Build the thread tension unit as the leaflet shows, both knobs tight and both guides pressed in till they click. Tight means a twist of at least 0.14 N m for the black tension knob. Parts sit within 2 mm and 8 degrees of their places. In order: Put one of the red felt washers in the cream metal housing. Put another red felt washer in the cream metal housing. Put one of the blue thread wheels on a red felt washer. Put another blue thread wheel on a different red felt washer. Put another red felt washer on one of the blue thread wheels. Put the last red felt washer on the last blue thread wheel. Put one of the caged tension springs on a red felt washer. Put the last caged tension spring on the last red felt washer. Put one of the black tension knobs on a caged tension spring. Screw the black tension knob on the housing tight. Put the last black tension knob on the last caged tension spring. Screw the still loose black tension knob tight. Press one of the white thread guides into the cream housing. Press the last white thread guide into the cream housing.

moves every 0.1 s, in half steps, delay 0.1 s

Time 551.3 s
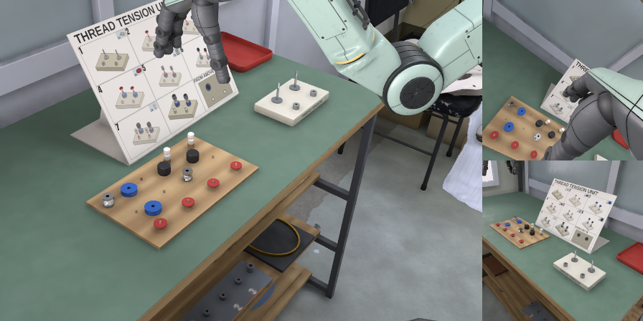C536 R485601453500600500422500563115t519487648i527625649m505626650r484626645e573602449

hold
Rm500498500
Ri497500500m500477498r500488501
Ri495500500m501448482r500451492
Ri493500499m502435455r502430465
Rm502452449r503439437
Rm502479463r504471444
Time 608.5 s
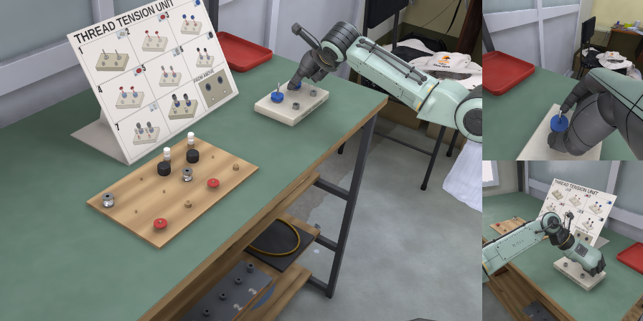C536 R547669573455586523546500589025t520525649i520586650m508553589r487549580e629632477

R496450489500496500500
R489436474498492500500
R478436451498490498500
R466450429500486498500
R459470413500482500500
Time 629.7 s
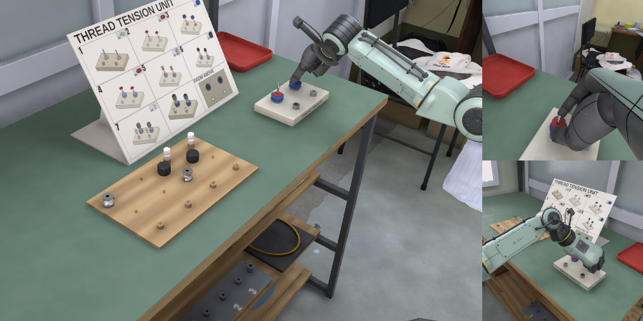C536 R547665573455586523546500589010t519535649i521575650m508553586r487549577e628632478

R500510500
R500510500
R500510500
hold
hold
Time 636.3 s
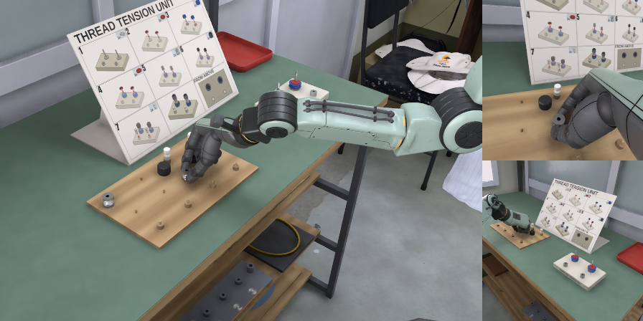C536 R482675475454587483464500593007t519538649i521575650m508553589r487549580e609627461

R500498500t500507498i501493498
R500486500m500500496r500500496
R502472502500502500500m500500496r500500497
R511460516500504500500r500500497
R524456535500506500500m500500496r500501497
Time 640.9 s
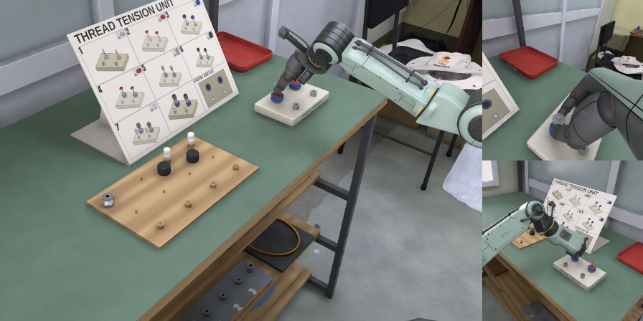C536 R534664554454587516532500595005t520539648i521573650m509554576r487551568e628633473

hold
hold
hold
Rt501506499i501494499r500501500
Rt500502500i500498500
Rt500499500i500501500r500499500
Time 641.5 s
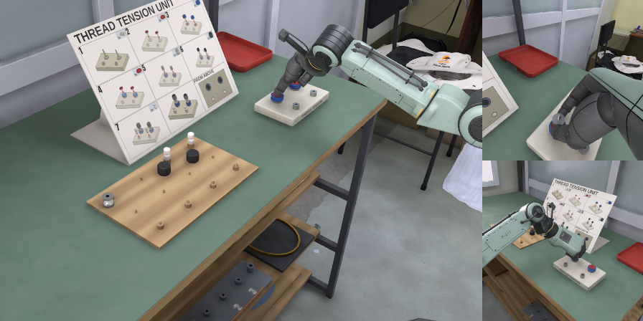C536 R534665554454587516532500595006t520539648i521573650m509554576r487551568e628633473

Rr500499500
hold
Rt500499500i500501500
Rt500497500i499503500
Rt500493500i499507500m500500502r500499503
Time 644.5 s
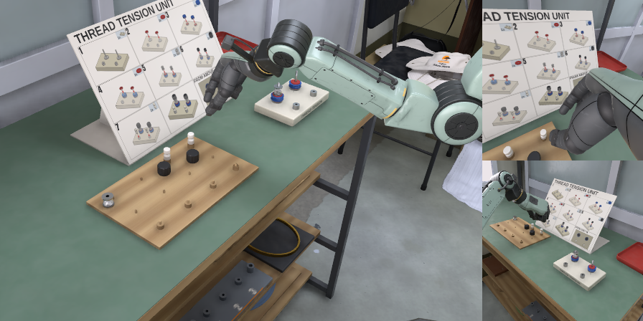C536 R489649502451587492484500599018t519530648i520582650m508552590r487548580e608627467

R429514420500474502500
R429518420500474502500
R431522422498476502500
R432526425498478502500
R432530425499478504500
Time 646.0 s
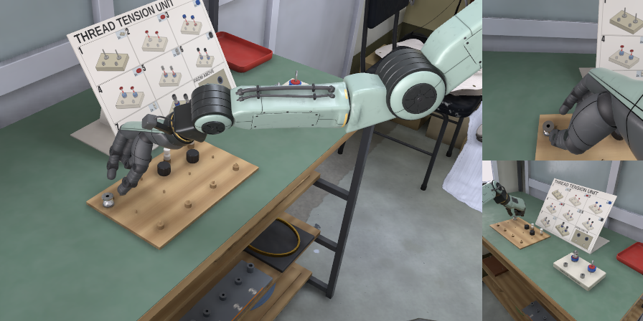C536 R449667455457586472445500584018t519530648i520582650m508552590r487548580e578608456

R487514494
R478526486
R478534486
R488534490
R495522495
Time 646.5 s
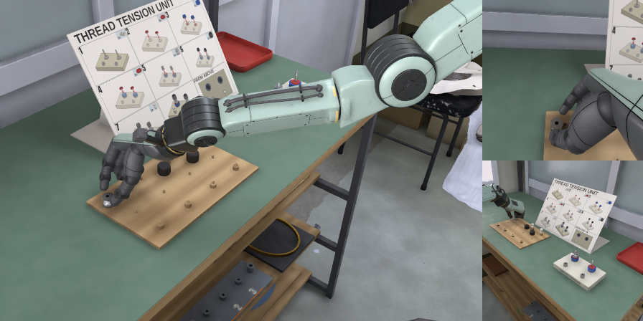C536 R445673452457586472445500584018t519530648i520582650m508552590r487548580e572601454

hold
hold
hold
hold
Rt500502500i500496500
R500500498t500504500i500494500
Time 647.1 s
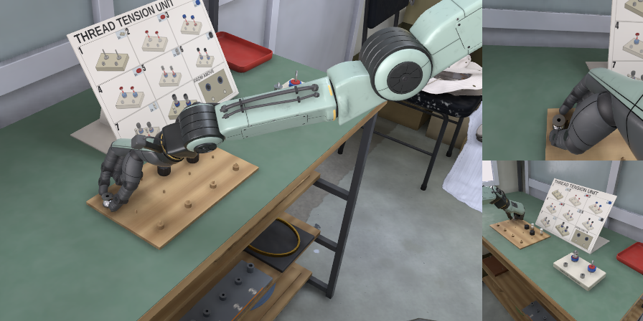C536 R445675452457586472446500584018t519530648i520582650m508552590r487548580e569598453

Rt500504500
Rt500504500i501494500
Rt500504500i501494500
Ri501494500
Rt500504500i501494500
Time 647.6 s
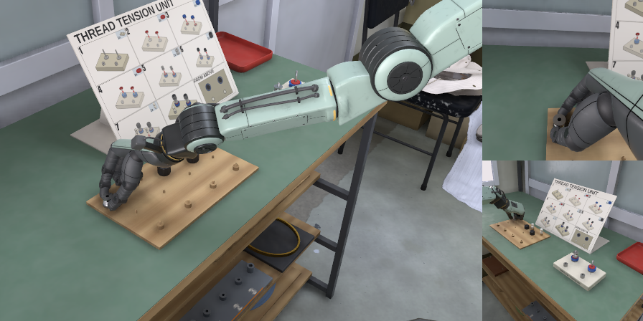C536 R445675452457586472446500584009t519536648i521574650m508553590r487548580e569597453

Rt500501500i500497499
Rt501505499i501494498m500500498r500501497
Rt501507498i501493497m500499496r500500496
hold
R500498500t501509498i501492498m500500496r500500496
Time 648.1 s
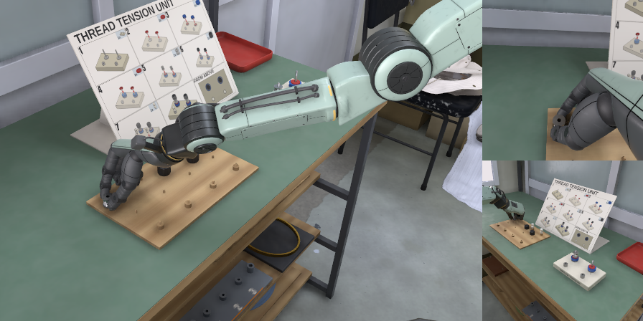C536 R445675452457586472446500584006t519537649i522571650m508553588r487549578e569597453

R502484500t501508498m500500496
R504468503m500500496r500500497
R512460514500502500500m500500496r500501497
R520456524500504500500
R530460534500506500500m500500496r500501497
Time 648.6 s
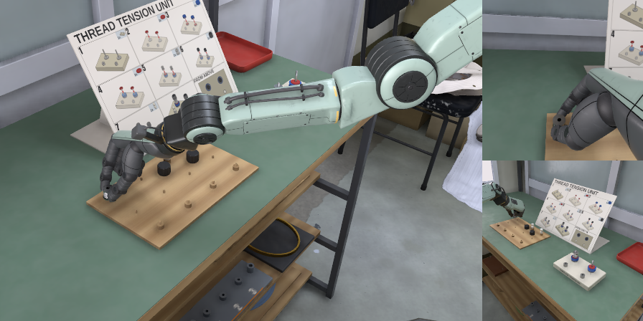C536 R446669453457586472446500584005t519538648i521571650m508552582r487549573e574603454

R541464544500510500500
R547468553500512500500m500500497r500501497
R556470563500514500500
R564472573500516500500m500501498r500501498
R567474577500518500500
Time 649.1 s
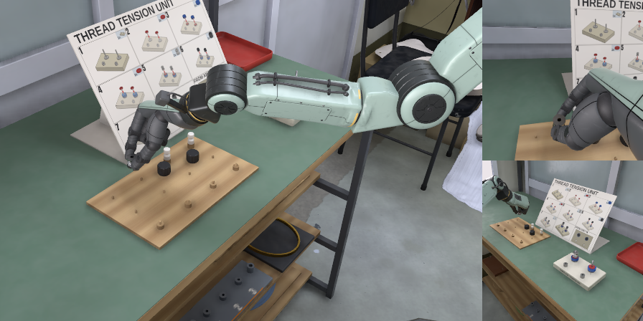C536 R457659466454586477455500589005t519538648i521571650m508552577r487550569e587615459

R567476579500520500500
R567480579500522500500
R569482579500522498500
R569484579500524498500
R569486579500524500500
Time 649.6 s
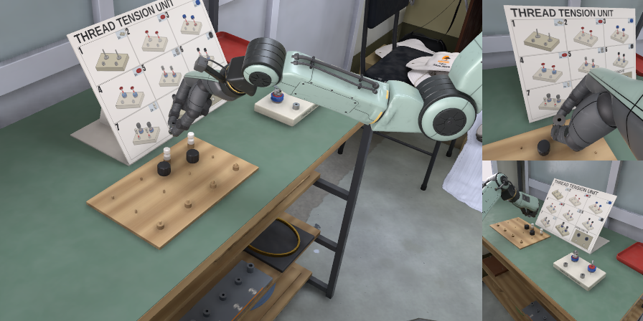C536 R476652488450585485472500596006t519538648i521571650m508553576r487551568e601624464

R569490579502524500500
R569492579502526498500
R569494581500526498500
R569496581500526498500
R569500579500526498500
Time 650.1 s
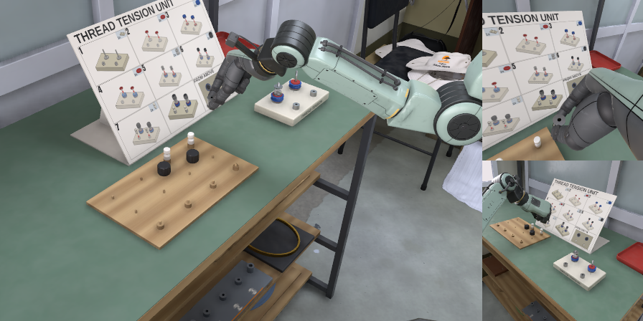C536 R495649511448585497495500600005t519538648i521571650m508553576r487551568e611628468

R569500579500526500500
R569502581500524500500
R569500581502524498500
R569500579502524498500
R569502579500522500500
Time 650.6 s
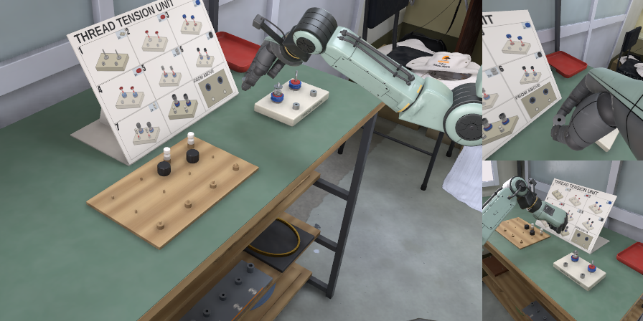C536 R514649534449586509518500598005t519538648i521571650m508553576r487551568e619631472

R569502579500522500500
R569502579502520498500
R567504579502518498500
R567504579500518500500
R562508574500516500500
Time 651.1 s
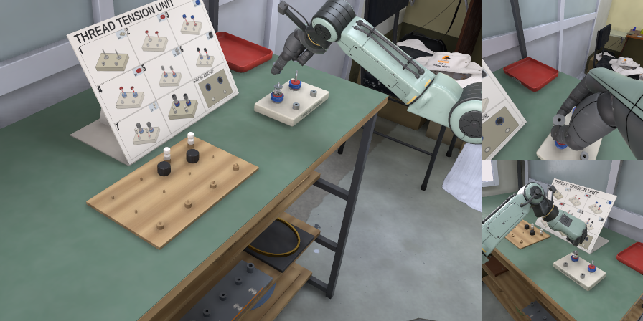C536 R533650556452586519536500593005t519538648i521571650m508553576r487551568e624632476

R555514565502512498500
R540522548502508498500
R525526529500506500500
R512518514
hold
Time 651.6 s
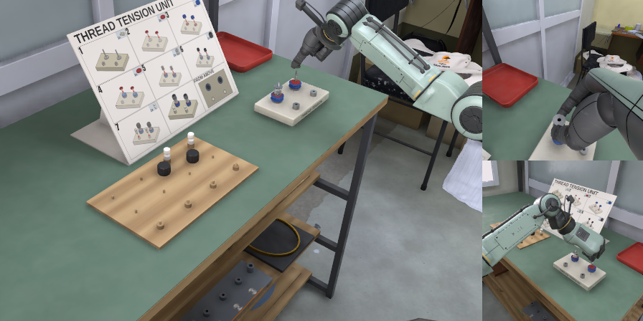C536 R547654572454586523545501589005t519538648i521571650m508553576r487551568e627632479

hold
hold
R500502498
R498504498
R498506500t502507498m500501500r500501500
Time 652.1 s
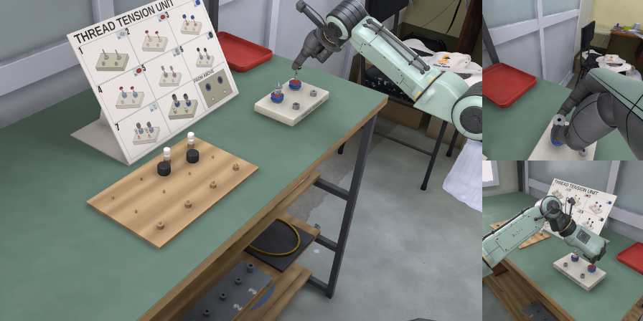C536 R547655572454586523546501589005t519538648i521571650m508553576r487551568e627632479

R498508500
R500510500
R502512500
R502510500
R500512498
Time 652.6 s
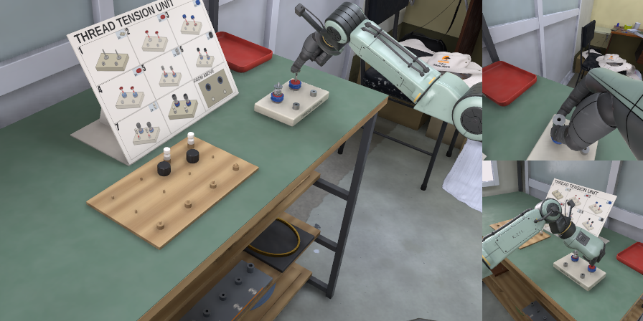C536 R547658572454586523546500589006t520537648i521571650m508554576r487552568e628632478

R500516500
R500516500
R500514500
R500500500500500500500
hold
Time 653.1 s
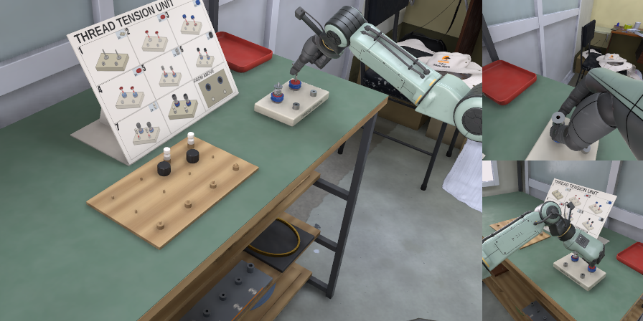C536 R547659572453585524546500589006t521537648i522570650m508554576r487552568e628632478

hold
hold
hold
hold
R500502500500500498500t500505499i501495498
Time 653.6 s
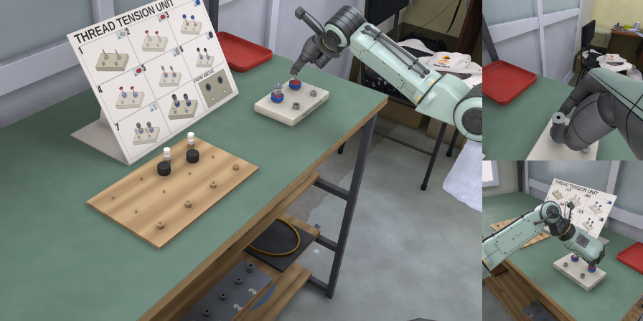C536 R547659572453585524546500589006t521537648i521570650m508554576r487552568e628632478

Rt500501500i500498500
Rt500499500i500501500
hold
Rt500499500i500501500
Rt500499500i500501500
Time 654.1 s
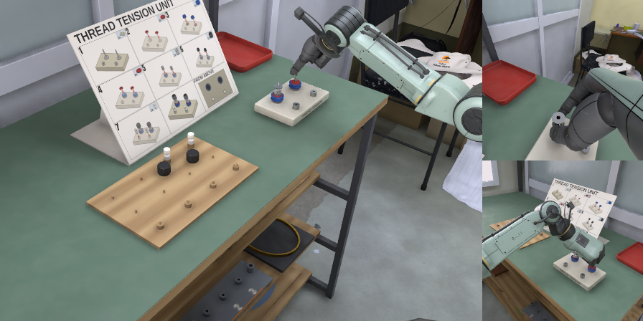C536 R547659572454586524546500589008t521536648i522572651m508554576r487552568e628632478

R500500500t500497500i499504500
Rt499492500i498510499m500500502r500498504
Rt499492500i498511499m500498508r500497507
Rt499495500i499507500m500499505r500497508
Rt499500500i500502500m500499508r500499507
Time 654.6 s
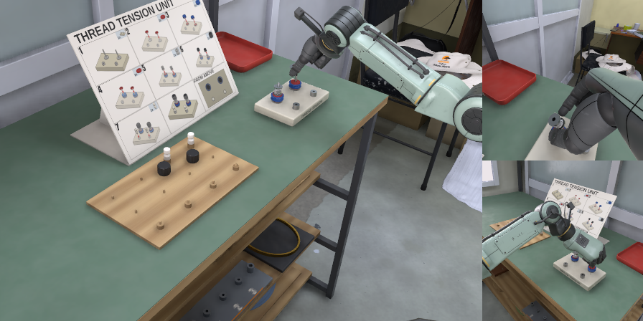C536 R547659572454586524546500589019t520529649i520580650m508554579r487550571e628632478

Rm499500506r500500505
Rt500503500m499500506
Rt500502500r500500502
Rm500500502
hold
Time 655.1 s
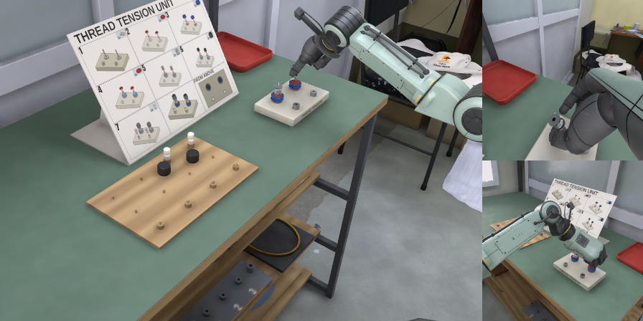C536 R547659572454586524546500589018t520530649i520583650m508552589r487548580e628632478

hold
Rm500500501
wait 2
R498498500497490493500
R496498501497480485500
R495496503497476483500
R495496503497476483500
R495496503497476483500
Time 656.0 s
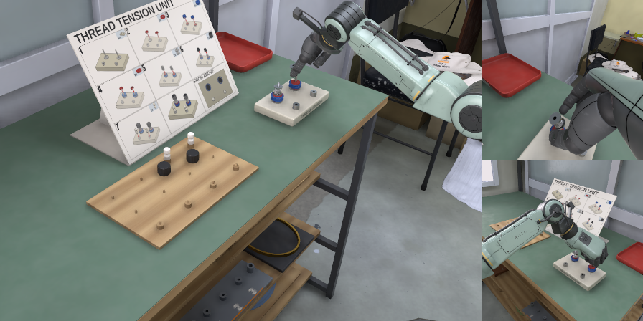C536 R546659572460590517535498594018t520530649i520583650m508552589r487548580e627632480

R495496503497476483500
R495496503497478483500
R493498503495478483500
R493498503495476483500
R494498501497476483500
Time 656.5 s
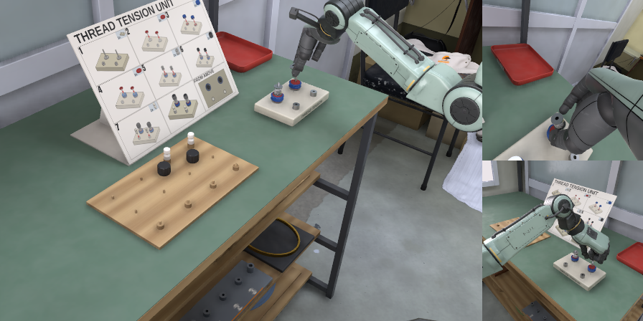C536 R545659573472596506512497599018t520530649i520583650m508552589r487548580e623630484

R496496501497476483500
R496498501497478483500
R496498501498488489500
R498500500498496498500
hold
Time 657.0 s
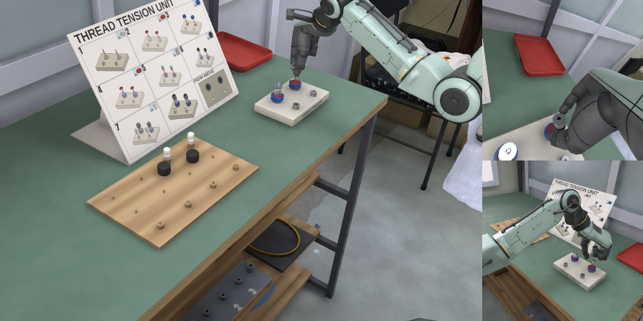C536 R544658573486599499492500600018t520530649i520583650m508552589r487548580e620628488

hold
R500498500t500503500i500497500
R500498502t500504500i500496500
Rt500504500i500496500
Rt500504500i500496500
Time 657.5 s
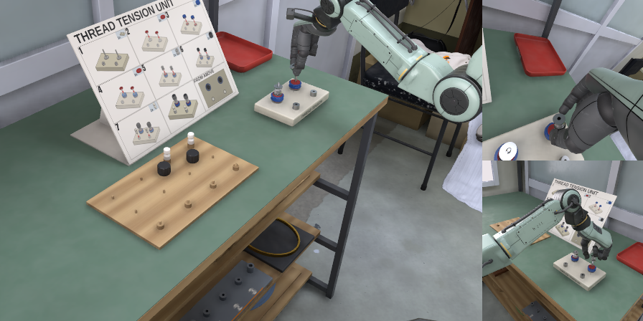C536 R544658573486599499492500600015t520532649i520581650m508552589r487548580e620628488

Rt499504500i500496500
Rt500504500i501495500
Rt500504500i501495500
Rt500504500i500495500
Rt500502499i500498499
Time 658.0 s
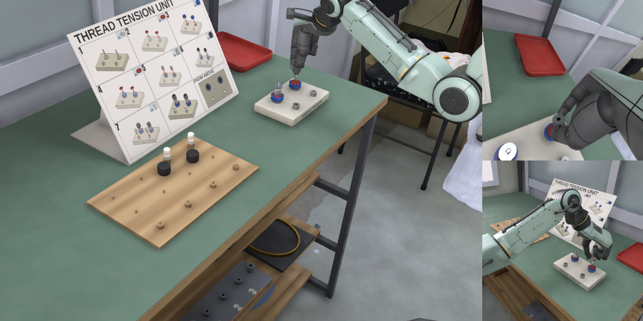C536 R544658573486599499492500600007t519537649i521575650m508552590r487548580e620628488

Rt500503499i500497499m500500497r500500497
Rm500500496r500500496
Rt501506499i501495499
Rm500500496r500500497
Rm500500496r500501497
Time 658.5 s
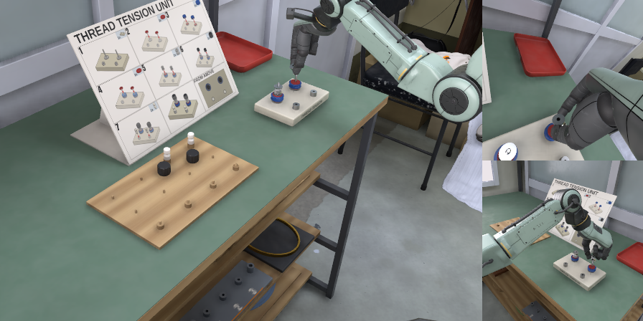C536 R544658573486599499492500600006t519538649i521574650m508552586r487549576e620628488

Rm500500496
Ri500495499m500500497r500501498
Rr500501498
Rm500501498
Rt500506499i501494499
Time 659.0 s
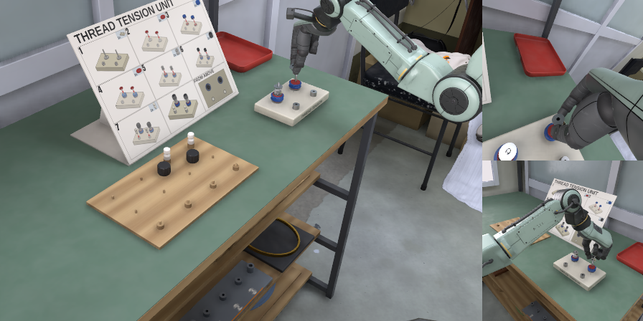C536 R544658573486599499492500600006t520538649i521574650m508553581r487550572e620628488

Rr500500499
Ri501494498m500500499
Rr500500499
R502500500501500504500t501507498m500500499
R504500501500500512500r500501499
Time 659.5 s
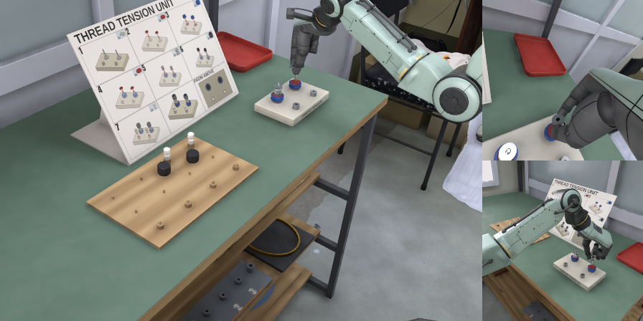C536 R544658573486599499492500600006t519538649i521573650m508553579r487550571e620628488

R508500499498500520500
R510502500497500526500
R510502502497500530500
R510502502499500530500
R510502500499500530500i501494498m500500499r500500499
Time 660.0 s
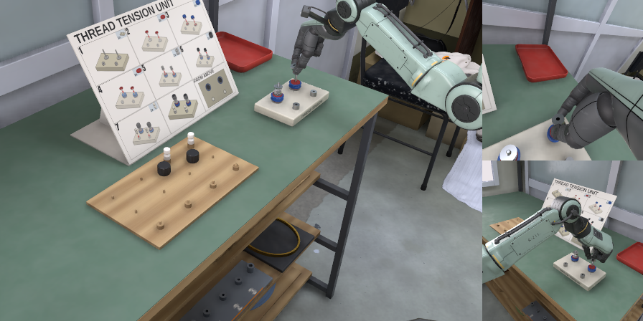C536 R545658573467594497492500600006t520539649i521574650m508553579r487551570e627631485

R510502500499500530500
R510502502499500528500t500507498i501493498
R508504499498500524500m500500499r500500499
R504502499499500516500i501494499
R502500500t500504499i500496500r500500501
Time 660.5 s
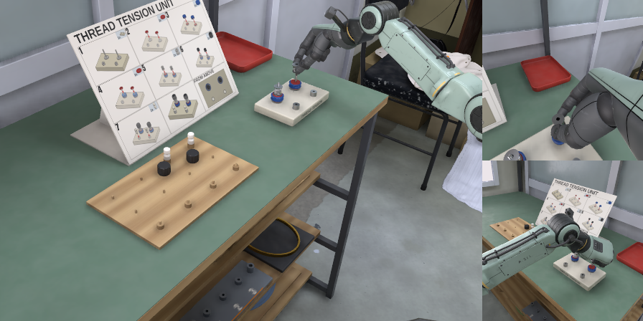C536 R547658573443582495492500600005t519539649i521573650m508554578r487551569e636633479

R500500500500502502500m500500502r500499502
Rm500499503r500499503
Rm500499504r500499503
R502502500499498504500
R502504498498498510500
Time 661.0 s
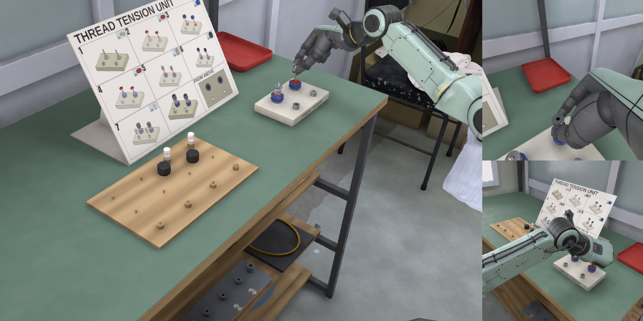C536 R547658573441580496493500600005t519539649i521574651m508553580r487550571e636633478

R504506499498500510500
R502506500
R500508500
R500510500
R500510500
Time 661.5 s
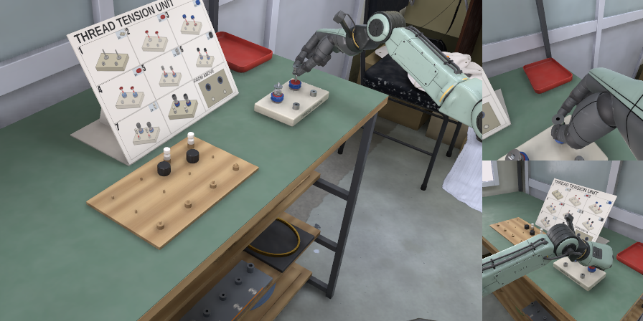C536 R547660573436577495492500600005t519539649i521574651m508552581r487550572e638634477

R500508500i501495498
R500508500t501505499m500501499r500500499
R500510500i501495498
R500510500
R500508500
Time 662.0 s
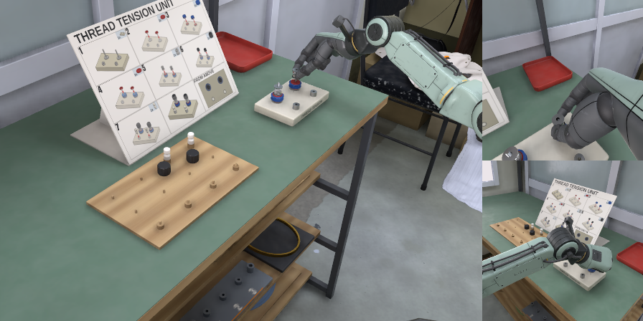C536 R547662573436577495492500600006t519539649i521573650m508553581r487550572e638634476

R500508500
R500510500
R500510500t500504499i500497499
R500508500m500499501r500500501
R500506500t501504499
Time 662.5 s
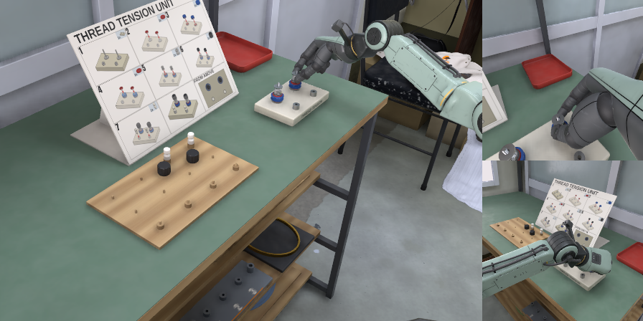C536 R547665573436577495492500600006t519539649i521574650m508553580r487550572e638634476

hold
hold
Rt500502500i500498500
Rt499500500i500499500
Rt500499500i500501500
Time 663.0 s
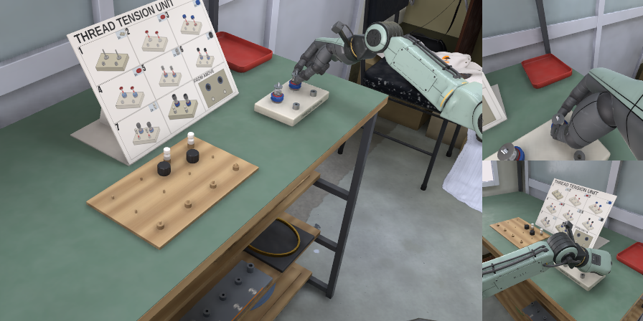C536 R547666573436577495492500600006t520538649i521574650m508552581r487550572e638634476

Rt500499500
Rt500499500i500501500
Rt500499500i500502500
Rt500495500i499505500
Rt500491500i499509500m500500503r500499503
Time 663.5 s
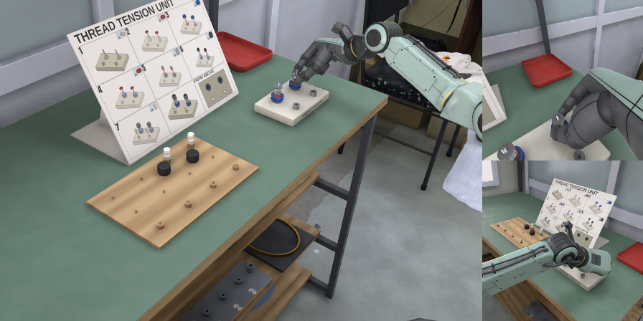C536 R547666573436577495492500600008t520537649i521575650m508552581r487550572e638634476

Rr500499505
Rr500499506
Rm500500503
hold
Rm500500503r500500501
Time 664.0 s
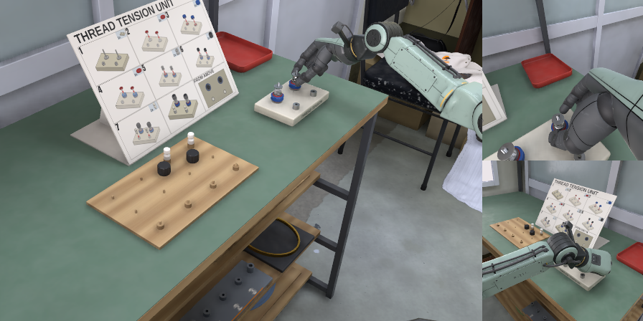C536 R547666573436577495492500600021t519528649i520584650m508552585r487549579e638634476

Rm500500503
hold
Rm499500502
R500490500
R498470498
R486458485502496498500
R466460461505486495500
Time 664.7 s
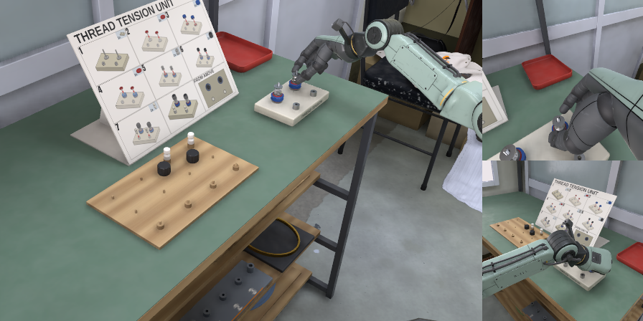C536 R547663573436577495492500600021t519528649i520584650m508552589r487549579e638634476

R449472444510478492500
R439486434512474488500
R439496432511470486500
R442500437510468488500
R446502441510470488500
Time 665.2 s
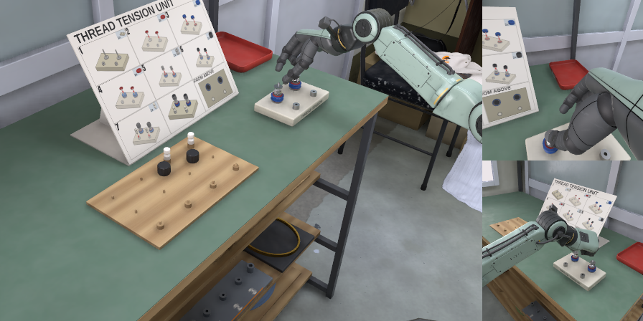C536 R534657558446583490472493596021t519528649i520584650m508552589r487549579e635634475

R449502442510470488500
R451502444510468488500
R453502447510468488500
R452502449512470488500
R454502449513470486500
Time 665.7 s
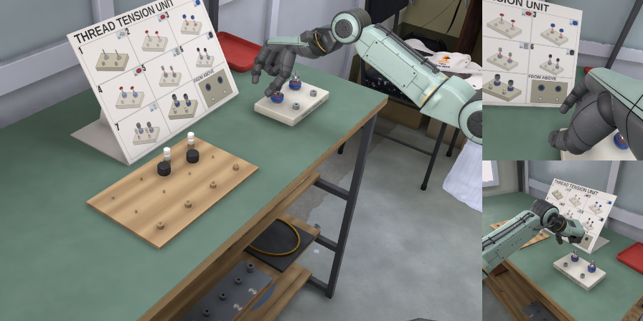C536 R521658541460591486444488582021t519528649i520584650m508552589r487549579e630633476

R452500449511470486500
R453502447510470488500
R453502447510470488500
R453502447510470488500
R451500444510468488500
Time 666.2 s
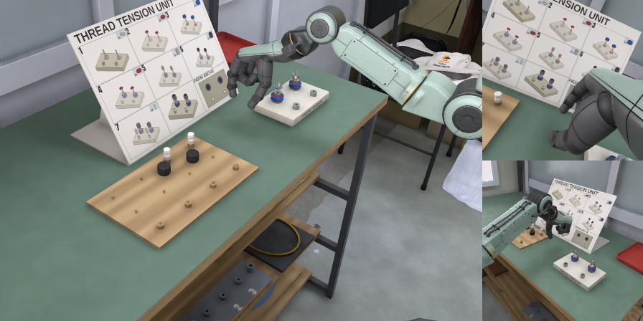C536 R508659527477597488422489561021t519528649i520584650m508552589r487549579e620630478

R450502440510468488500
R446502437510470488500
R443504435512470488500
R441508432512472488500
R441514431510474490500
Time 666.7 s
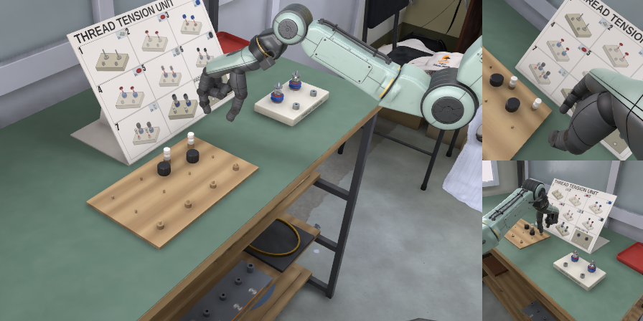C536 R494660510492600494406494534021t519528649i520584650m508552589r487549579e607625478

R451522442508480491500
R468530462505486495500
R485526481
R497514495500498500500
R500502500
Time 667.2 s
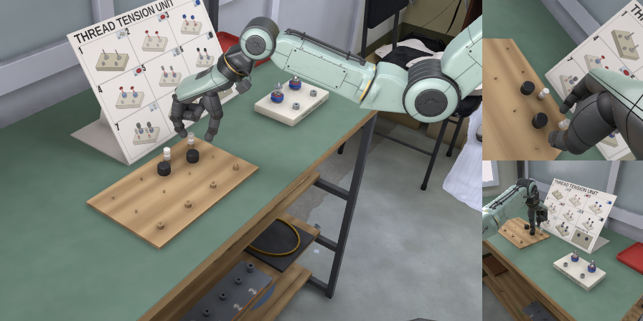C536 R484666497500600501402500518021t519528649i520584650m508552589r487549579e597621475

hold
R500500500
R497508491
R494522477
R495534473
